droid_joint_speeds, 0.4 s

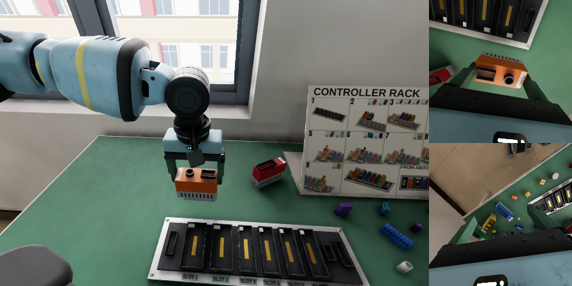R joints 35 129 22 127 -46 84 -139, 344 -320 251, 0 0 -100, 0 100 0, 110. L joints -27 137 64 114 109 -78 84, 472 199 113, 1 0 -100, -35 94 -1, 96. Torso joints 321. Base. Camera 220 37 436, 73 34 -60, 42 -91 0

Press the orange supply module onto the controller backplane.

[0.00, 0.00, 0.00, 0.00, 0.00, 0.00, 0.00, 0.00, 0.01, -0.04, 0.07, 0.25, -0.02, 0.00, -0.84, 0.22, 0.000, 0.000, 0.000, 0.000]
